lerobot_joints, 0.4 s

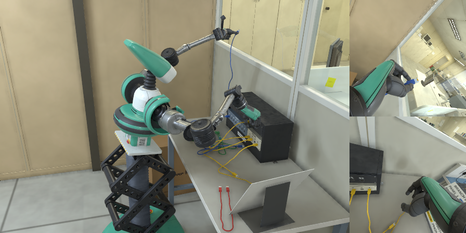R joints 145 83 -118 124 -111 85 -97, 485 -345 1048, 14 15 -98, 76 -65 0, 14, tips 15 26 124, 16 67 126, 6 44 74, -10 40 66, -22 39 59. L joints 133 18 -106 38 -133 63 -34, 787 304 1393, 99 -3 -16, -2 -100 3, 1, tips 16 -35 124, 16 -58 125, 7 -45 63, -10 -43 56, -22 -42 50. Torso joints 212. Base. Camera -487 -1559 1776, 37 83 -41, 91 -41 0
{"right_j1.pos": 145.2, "right_j2.pos": 83.0, "right_j3.pos": -117.8, "right_j4.pos": 124.0, "right_j5.pos": -110.8, "right_j6.pos": 84.9, "right_j7.pos": -96.7, "right_grip.pos": 15, "right_thumb_x.pos": 14.9, "right_thumb_y.pos": 26.3, "right_thumb_z.pos": 124.4, "right_index_x.pos": 15.6, "right_index_y.pos": 67.5, "right_index_z.pos": 125.6, "right_middle_x.pos": 6.1, "right_middle_y.pos": 43.7, "right_middle_z.pos": 73.9, "right_ring_x.pos": -10.1, "right_ring_y.pos": 39.9, "right_ring_z.pos": 65.8, "right_little_x.pos": -21.6, "right_little_y.pos": 38.8, "right_little_z.pos": 59.3, "left_j1.pos": 133.0, "left_j2.pos": 17.7, "left_j3.pos": -105.6, "left_j4.pos": 37.8, "left_j5.pos": -133.5, "left_j6.pos": 63.2, "left_j7.pos": -34.4, "left_grip.pos": 1, "left_thumb_x.pos": 16.0, "left_thumb_y.pos": -35.4, "left_thumb_z.pos": 124.1, "left_index_x.pos": 16.4, "left_index_y.pos": -58.3, "left_index_z.pos": 125.1, "left_middle_x.pos": 6.8, "left_middle_y.pos": -45.1, "left_middle_z.pos": 63.0, "left_ring_x.pos": -10.3, "left_ring_y.pos": -43.1, "left_ring_z.pos": 56.1, "left_little_x.pos": -22.0, "left_little_y.pos": -41.9, "left_little_z.pos": 50.5, "t1.pos": 211.6, "forward.pos": 0.0, "left.pos": 0.0, "turn_left.pos": 0.0}

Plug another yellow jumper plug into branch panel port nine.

{"right_j1.pos": 145.2, "right_j2.pos": 83.0, "right_j3.pos": -117.8, "right_j4.pos": 124.0, "right_j5.pos": -110.8, "right_j6.pos": 84.9, "right_j7.pos": -96.7, "right_grip.pos": 15, "right_thumb_x.pos": 14.6, "right_thumb_y.pos": 26.2, "right_thumb_z.pos": 124.1, "right_index_x.pos": 15.5, "right_index_y.pos": 67.5, "right_index_z.pos": 125.5, "right_middle_x.pos": 6.0, "right_middle_y.pos": 43.7, "right_middle_z.pos": 74.0, "right_ring_x.pos": -10.2, "right_ring_y.pos": 40.0, "right_ring_z.pos": 65.9, "right_little_x.pos": -21.4, "right_little_y.pos": 38.7, "right_little_z.pos": 59.3, "left_j1.pos": 133.2, "left_j2.pos": 19.8, "left_j3.pos": -106.3, "left_j4.pos": 42.9, "left_j5.pos": -134.6, "left_j6.pos": 64.8, "left_j7.pos": -31.4, "left_grip.pos": 0, "left_thumb_x.pos": 19.3, "left_thumb_y.pos": -57.7, "left_thumb_z.pos": 115.6, "left_index_x.pos": 20.0, "left_index_y.pos": -35.5, "left_index_z.pos": 115.1, "left_middle_x.pos": 6.7, "left_middle_y.pos": -45.2, "left_middle_z.pos": 63.0, "left_ring_x.pos": -10.6, "left_ring_y.pos": -42.6, "left_ring_z.pos": 55.9, "left_little_x.pos": -21.6, "left_little_y.pos": -41.9, "left_little_z.pos": 50.4, "t1.pos": 211.6, "forward.pos": 0.0, "left.pos": 0.1, "turn_left.pos": 0.0}
